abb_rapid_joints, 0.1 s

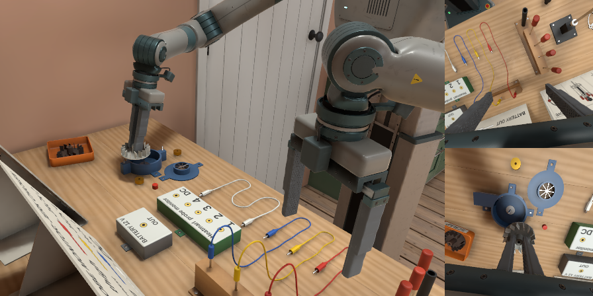R joints 49 31 -60 86 49 -82 30, 682 -197 904, 21 5 -98, -27 96 0, 16. L joints 50 57 -48 100 70 -99 33, 579 428 1037, 0 0 -100, 0 100 0, 128. Torso joints 887. Base. Camera 915 746 1396, -42 -78 -46, -89 45 5
T_ROB_R: MoveAbsJ [48.7,30.6,-60.1,86.4,48.6,-81.9,30.3], vmax, fine, tool0;
T_ROB_R: g_MoveTo 16.4;
T_ROB_L: MoveAbsJ [49.7,56.9,-48.2,99.6,70.4,-99.2,33.3], vmax, fine, tool0;
T_ROB_L: g_MoveTo 128.0;
Set_torso [886.8];
Set_base [0.0,0.0,0.0];

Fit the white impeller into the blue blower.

T_ROB_R: MoveAbsJ [44.7,37.1,-59.0,91.9,49.4,-80.2,29.6], vmax, fine, tool0;
T_ROB_R: g_MoveTo 0.0;
Set_base [0.0,0.1,0.0];
